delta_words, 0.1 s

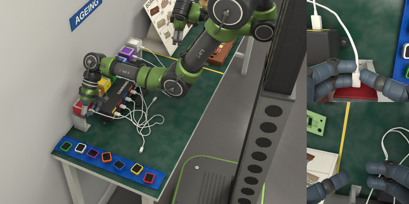R 109 1135 1490, -8 100 1, -12 0 -99, 22, tips 0 -20 130, 12 19 131, -12 19 131. L -251 1196 1087, 1 100 3, -48 3 -88, 3, tips 0 10 128, 12 -9 130, -12 -12 131. Base. Camera 1292, 0 72 69, 100 0 0

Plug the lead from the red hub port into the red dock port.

R left 2 down 1 away 1 tipaway 0 close 1t500500500i500500500m500500500 L up 2 away 1 tipaway 0 close 1t500505500i500495499m500497499 B500500500
